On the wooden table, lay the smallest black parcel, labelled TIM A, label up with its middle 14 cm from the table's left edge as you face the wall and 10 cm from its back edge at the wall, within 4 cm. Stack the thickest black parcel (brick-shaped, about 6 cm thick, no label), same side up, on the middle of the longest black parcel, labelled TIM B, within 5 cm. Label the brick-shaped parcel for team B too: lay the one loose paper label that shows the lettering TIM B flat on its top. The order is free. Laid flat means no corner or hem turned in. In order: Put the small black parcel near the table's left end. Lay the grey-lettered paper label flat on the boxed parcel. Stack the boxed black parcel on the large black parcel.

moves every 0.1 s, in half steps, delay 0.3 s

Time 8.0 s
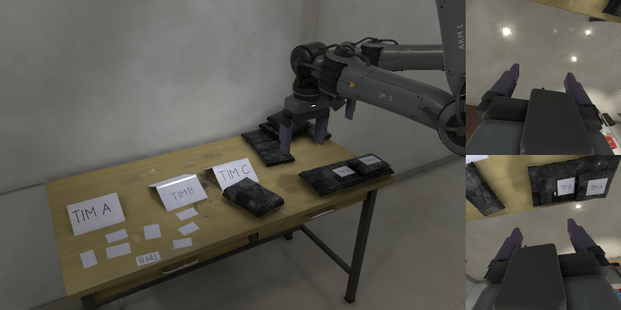C529 R584628542500600500588500548094e661563495 L543610463500600500588500548094e599562392

hold
B497499501
B488495505
B475489511
B464484516
B455481519
B448478521
B444476523
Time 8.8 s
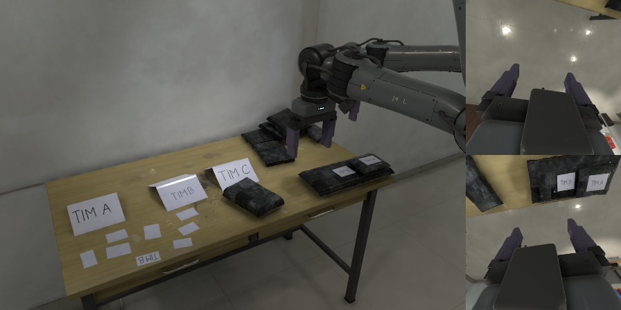C529 R589628534500600500586500550094e668563489 L550610454500600500586500550094e608562384

B443475524
B445476524
B450478522
B457481519
B466485515
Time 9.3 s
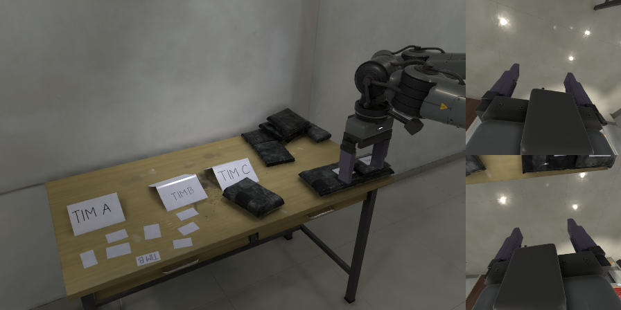C529 R608628509500600500582500558094e689563472 L576610426500600500582500558094e640562362

B477490510
B489496504
hold
hold
hold
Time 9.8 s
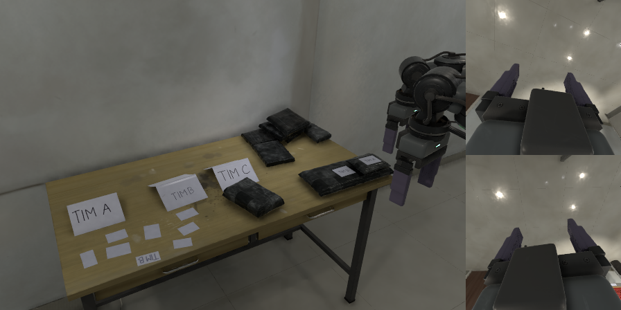C529 R619628497500600500579500562094e702563464 L591611412500600500579500562094e658562351

hold
hold
R504496509503496499493 L501498514501504503493
R509490520506492499486 L503494533501512506486
R514482534507486500500 L505490560502520508500
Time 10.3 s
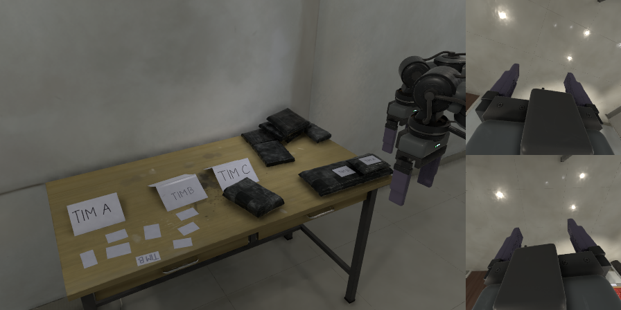C529 R618628497500600500579500562094e701563464 L590610413500600500579500562094e657562352

R520476548510480499479 L506486579505526510479
R524472557513476498500 L507482591506530513500
R524472560515476498480 L510482598506532513483
R523470559515476498500 L507482599504532512500
R523470559514476497493 L509482600506532513493
